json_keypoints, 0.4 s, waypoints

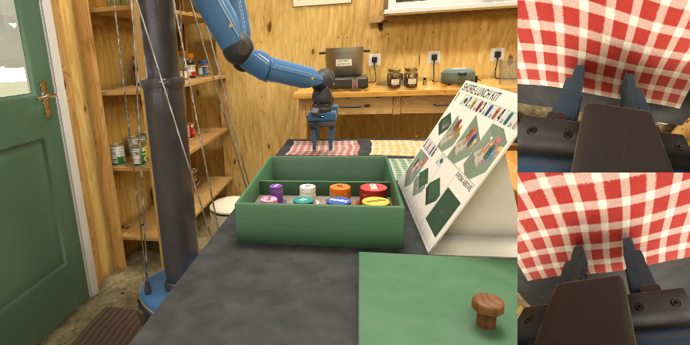R 437 74 25, 0 0 -100, 100 7 0, 46. L 424 244 24, 0 0 -100, -100 -7 0, 46. Base. Camera 650 -1425 357, -28 92 -27, 96 28 -5
{"right": {"points": [437.4, 73.6, 144.8, 404.1, 71.5, 24.9, 470.2, 76.0, 24.8]}, "left": {"points": [424.6, 244.6, 144.2, 391.3, 241.9, 24.3, 457.2, 246.6, 24.1]}, "base": [0.0, 0.0, 0.000]}

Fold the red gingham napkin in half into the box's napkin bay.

{"right": {"points": [437.1, 73.0, 131.8, 404.1, 71.3, 11.8, 470.2, 75.6, 11.8]}, "left": {"points": [423.6, 243.7, 132.1, 390.5, 241.2, 12.1, 456.5, 245.9, 12.0]}, "base": [0.1, -0.1, 0.000]}
